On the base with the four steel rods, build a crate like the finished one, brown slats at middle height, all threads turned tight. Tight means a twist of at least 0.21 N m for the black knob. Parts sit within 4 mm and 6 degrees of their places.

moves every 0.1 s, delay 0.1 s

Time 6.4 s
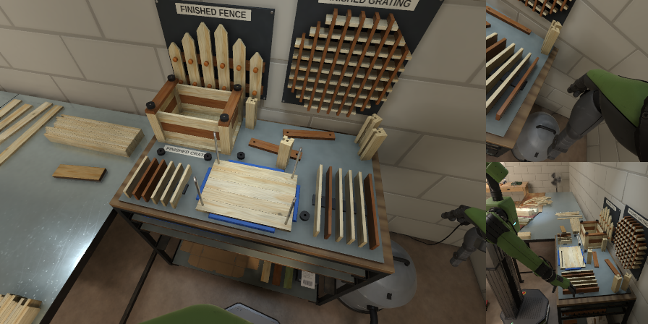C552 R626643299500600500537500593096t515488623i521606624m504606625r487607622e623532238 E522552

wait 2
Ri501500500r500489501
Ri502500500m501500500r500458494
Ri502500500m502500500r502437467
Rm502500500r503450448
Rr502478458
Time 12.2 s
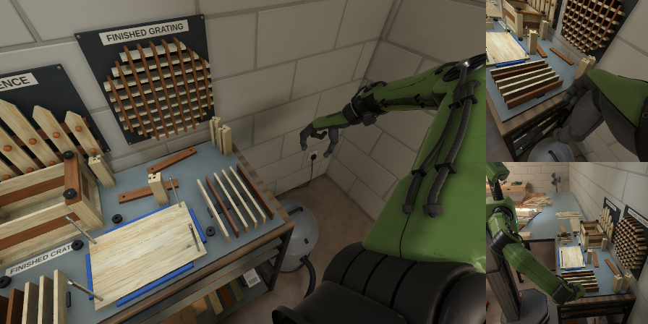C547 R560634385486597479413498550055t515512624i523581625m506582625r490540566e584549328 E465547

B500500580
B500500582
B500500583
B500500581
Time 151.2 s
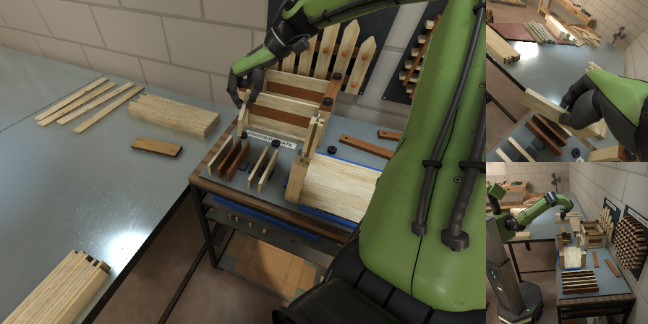C547 R503587377494599491401496516005t515538625i524557625m506558625r490543556e564511324 E465547

hold
hold
hold
R500498500
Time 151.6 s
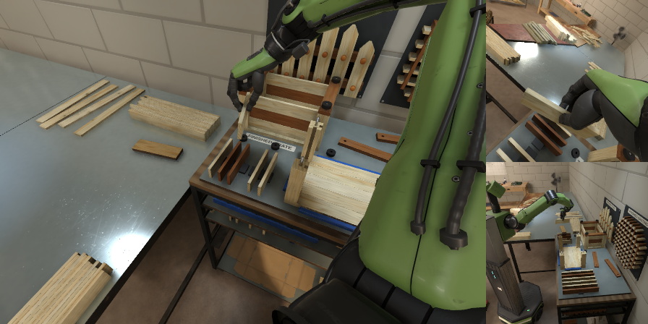C547 R503588377494599491401496516005t515538625i524557625m506558625r490543556e564512324 E465547

hold
B500500492
B500500476
R501500500 B500500458
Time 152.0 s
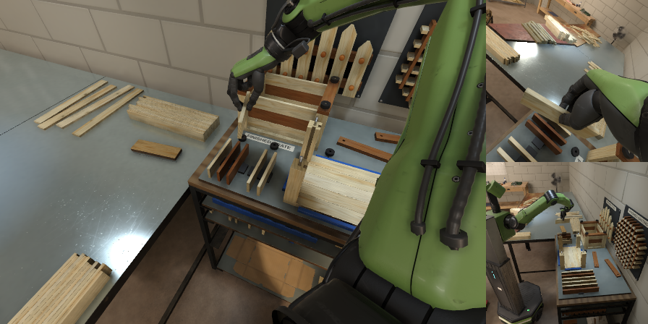C547 R503588377495599491401496516005t515538625i524557625m506558625r490543556e564512324 E465547

B500500444
B500500436
R501499500 B500500435
B500500441
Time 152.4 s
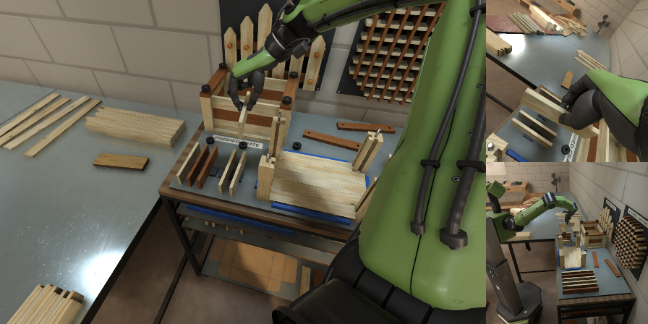C547 R503588377494599491401496516005t515538625i524557625m506558625r490543556e564512324 E465547

B500500452
B500500468
R498500499 B500500485
hold
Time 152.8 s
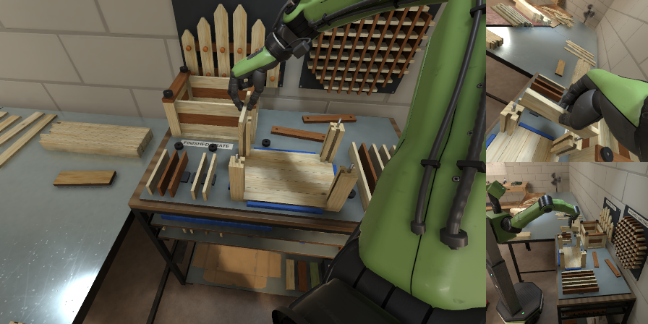C547 R503588377494599491401496516005t515538625i524557625m506558625r490543556e564512324 E465547

hold
hold
Rt501512496i498492497
hold
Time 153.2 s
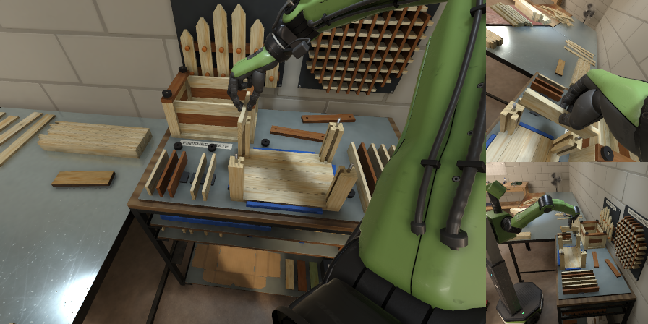C547 R503588377494599491401496516005t515538625i524557625m506558625r490543556e564512324 E465547

hold
hold
R496498498502498499500
R492499496503497498500
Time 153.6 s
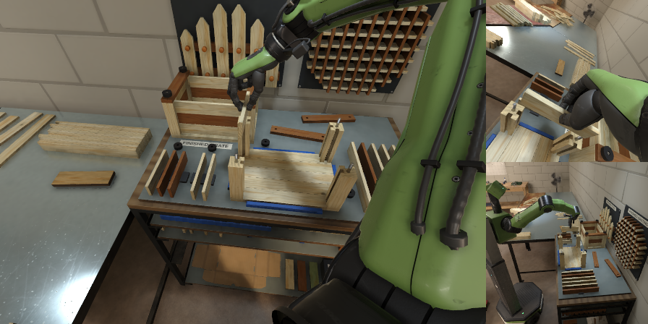C547 R503588377495600492401496514005t515538625i523557625m506558625r490543556e563511324 E465547

R491509496504498497500
R493521497504499497500
R497525498503500498500
R500523499502501499500
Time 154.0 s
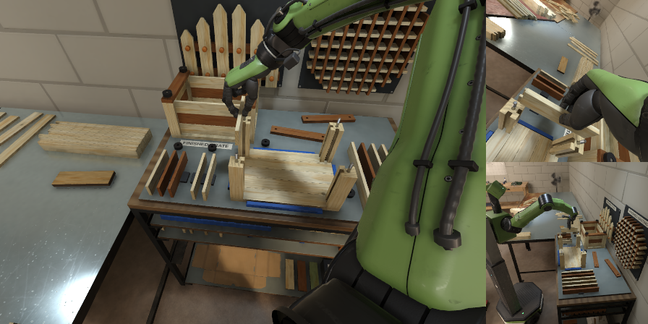C547 R500593376499600497401499512005t515538625i523557625m506558625r490543556e561511325 E465547

R501516499
R500511499501501499500
R499508499
R499506499
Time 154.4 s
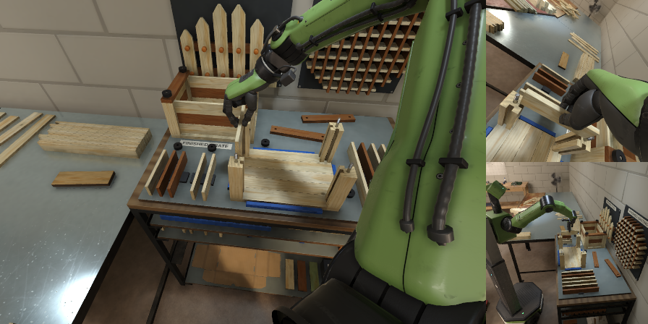C547 R500600376500600498401500514005t515538625i523557625m506558625r490543556e560513327 E465547

R500503500501500500500
hold
R500500500
hold
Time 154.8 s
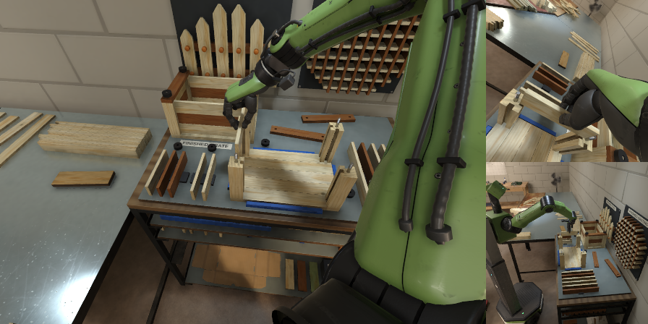C547 R500601376500600499401500514005t515538625i523557625m506558625r490543556e560513327 E465547

hold
R500502501500500499500
R500504501
R499505501501500499500
R498505500502500499500
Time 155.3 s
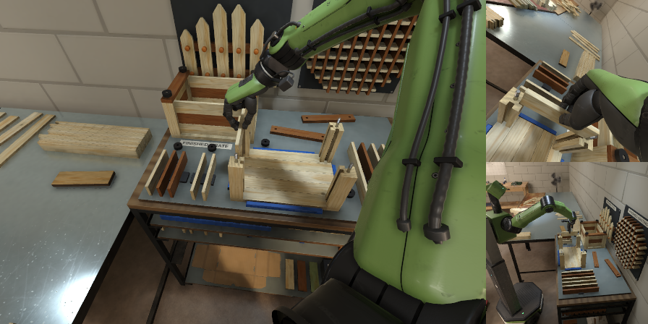C547 R500603376501600500401501514005t515538625i523557625m506558625r490543556e559514327 E465547

R500503499501500500500
R501501499
R500500498
R498500497
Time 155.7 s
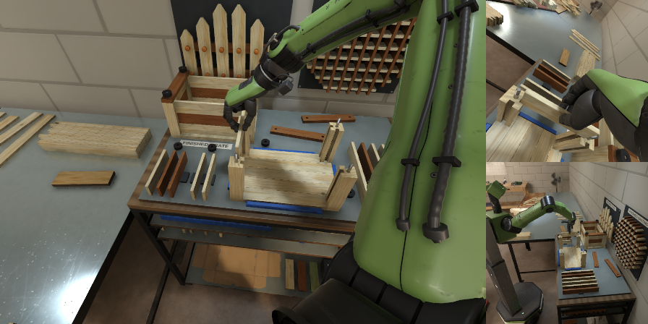C547 R500604376501600501401501514005t515538625i523557625m506558625r490543556e560514328 E465547

R499501498499500500500
R501501500
R501504500500500500500
R499505499502500500500
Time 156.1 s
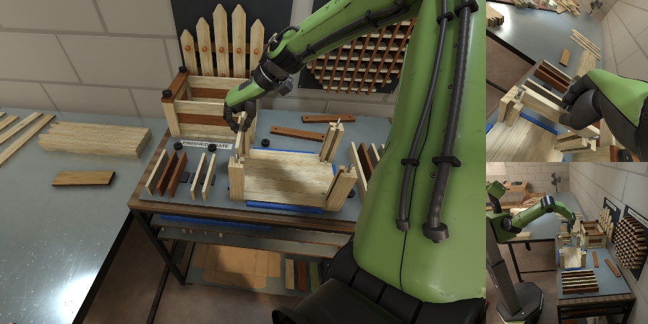C547 R500604375501600500401501514005t515538625i523557625m506558625r490543556e560514328 E465547

R499504499
hold
R500500501
hold
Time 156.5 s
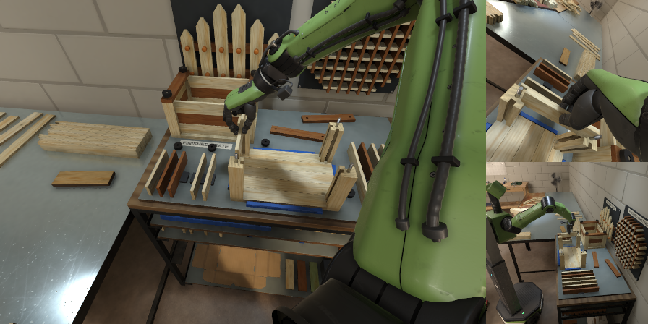C547 R500606375501600502401501514005t514538625i523557625m506558625r490543556e560515328 E465547

hold
hold
R500502500
R500507500e499506500
R499514500e499514500
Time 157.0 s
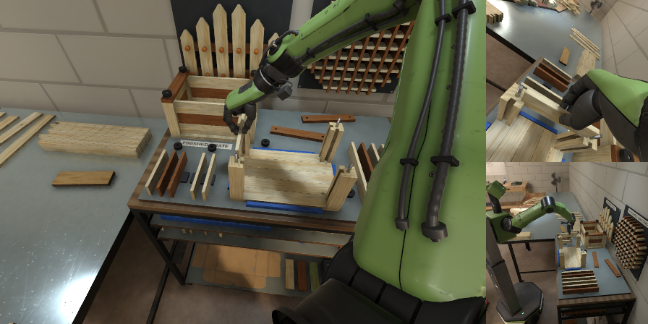C547 R500606375502600502401501514005t515538625i523557625m506558625r490543556e560515328 E465547

R499520500e499521500
R499524500500500500500e499523500
R500529500e499525502
R500528500e499524502
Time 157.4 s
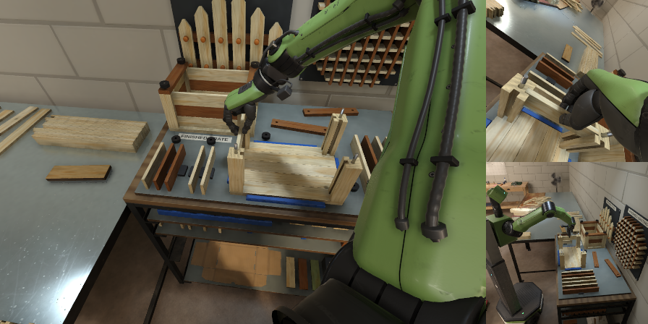C547 R500607375502600502401502514005t514537625i523557625m506558625r490543556e559515328 E465547

R499525500e500523501
R499523500e499522500
R499522500e500522500
R499522500e500522500
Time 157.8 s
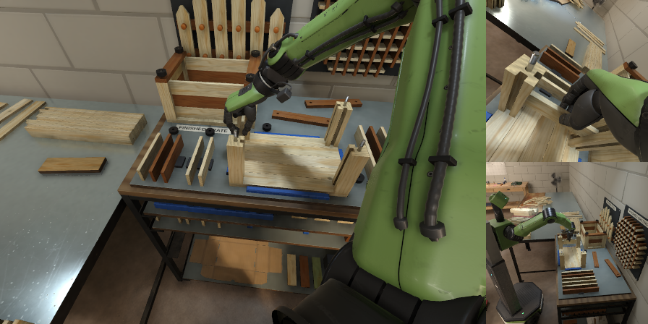C547 R500607375502600502401502514005t514537625i523557625m506558625r490543556e559515328 E465547

R499522500e500522500
R499522500e500522500
R499518500e500521499
R499512500e500515499
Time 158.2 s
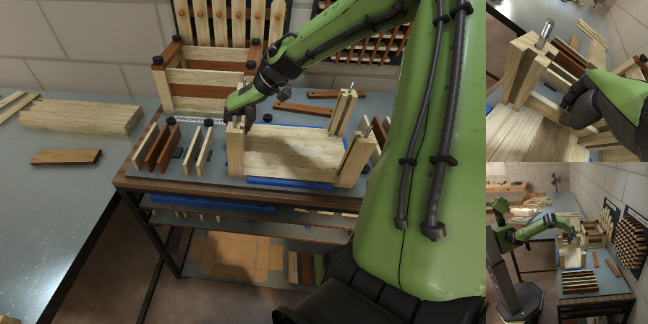C547 R500607375502600502401502514005t514537625i523557625m506558625r490543556e560514328 E465547

hold
hold
hold
hold
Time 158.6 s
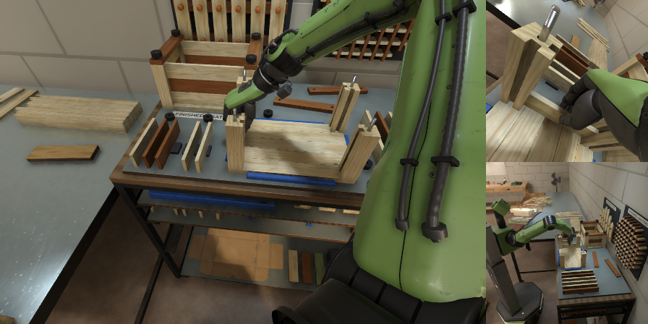C547 R500605375502600502401501514005t514537625i523557625m506558625r490543556e559514328 E465547

Ri499494498m500495498
Rt501506498i499497499m500498499
Rt500499500i500501500m499500500
Rt500498500i500502500m500502500
Rt500497500i500503500m500503500
Rt500497500i500504500m500504500
Rt500493500i500506500m500506500r500499503
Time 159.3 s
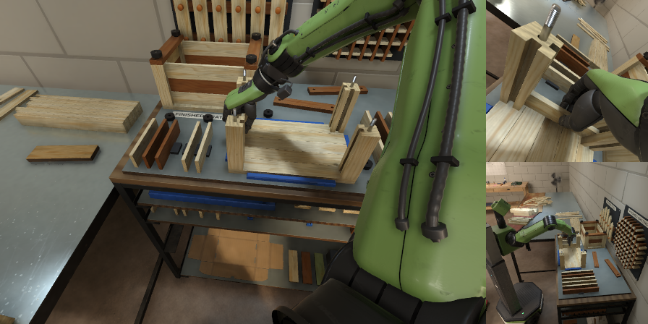C547 R500606375502600502401501514012t514534625i523560625m506561625r490543556e560515328 E465547

Rt501494500m500504500r500499505
Rr500499505
Rm500501500r500499505
Ri500501500r500499504
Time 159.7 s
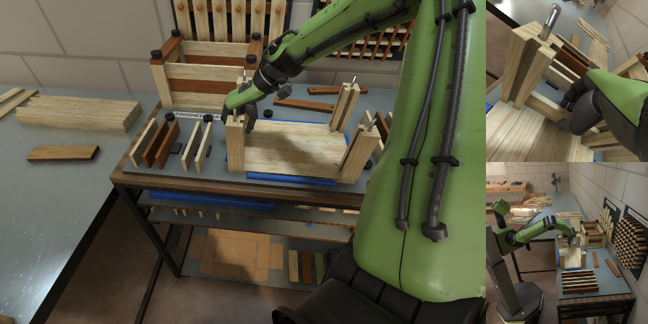C547 R500606375502600502401501514022t515528625i523565625m506565625r490542562e560515328 E465547

R500497500r500498504
R500494500499500500500
R500491500499499501500
R500489500499499501500t500502500
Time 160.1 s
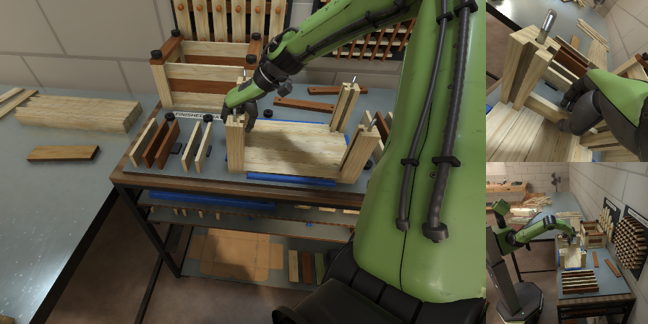C547 R500604375501600501401501513022t515528625i523566625m506565625r490540566e560514327 E465547

R500484501498499501500t500503499
R500477500498499501500t500507498i500498499m500498499r500501499
R500475502498500502500t500503500i500497500m500497500r500500501e502492494
R500476504497503502500t500501500i500499500m500499500r500500501
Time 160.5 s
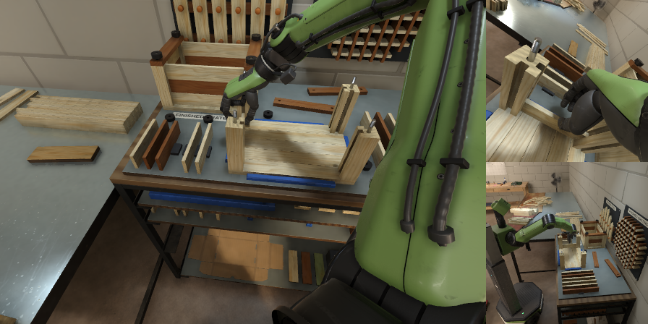C547 R500596376499600498401499512016t515533623i523564625m506564624r490540565e561512326 E465547

R500484505497505501500t501504499i500498500m500498500r500500499
R499491506499506501500t500499501i500498501m500498501r500501500
R499498504t500501500i500499500m500499500r500500499
R500500502500502500500t500505499i500497499m500497499r500500498
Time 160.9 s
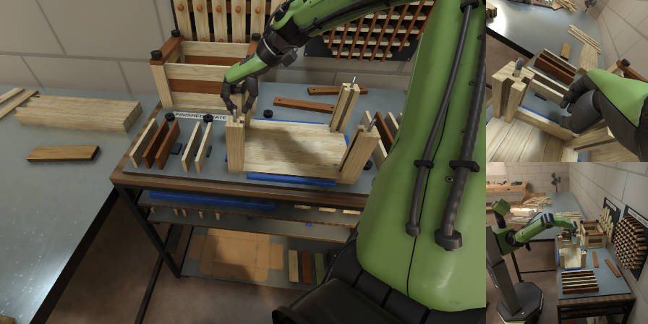C547 R500590378497600496402498519014t515533624i523562626m506562625r490541565e561510324 E465547

Rt500499500i500499500m500499500r500500501
Rm500500501
Rm500501501r500500502
B500500505
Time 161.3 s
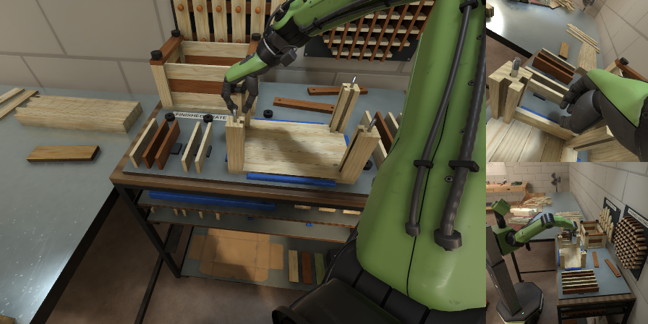C547 R500591378497600496402498520013t515533624i523561625m506561625r490541566e561510324 E465547

B500500519
R499500499 B500500537
B500500553
B500500562
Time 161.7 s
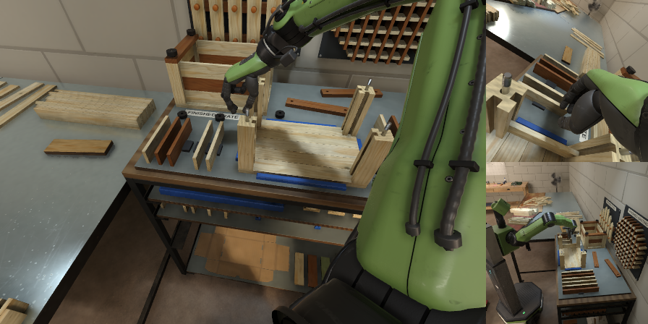C547 R500591378497600496402498520014t515533624i523561625m506561625r490540566e562510323 E465547

B500500566
R499500499 B500500563
B500500553
B500500538
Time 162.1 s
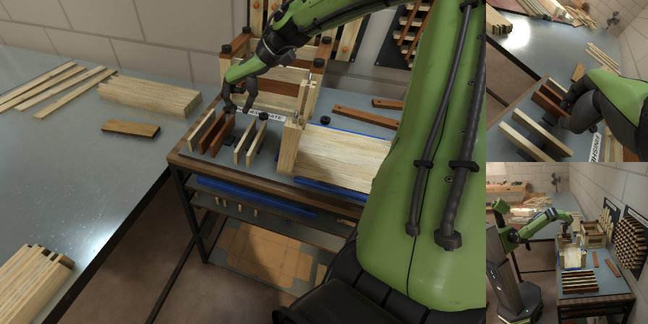C547 R500591378497600496402498520014t515533624i523561625m506561625r490540566e561510324 E465547

R502499500 B500500520
hold
R502500500
R501500500
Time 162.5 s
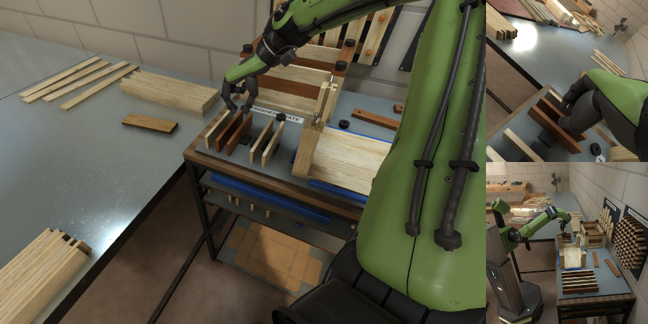C547 R500591378497600496402498520014t515533624i523561625m506561625r490540566e560510324 E465547

hold
hold
R500500500
R500501502500503500500
